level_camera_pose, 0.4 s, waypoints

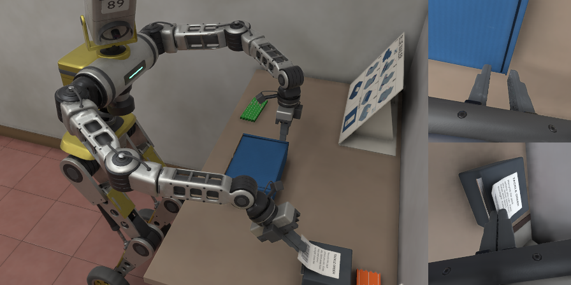R 204 870 677, 68 71 -19, 68 -71 -19, 0. L 219 868 1121, 0 100 0, 32 0 95, 25. Base. Camera 985, 0 63 78, 100 1 0
R551718419568571481568429481000 L555717530500600500532500595025 B500500500

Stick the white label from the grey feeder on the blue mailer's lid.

R551702420568571481568429481000
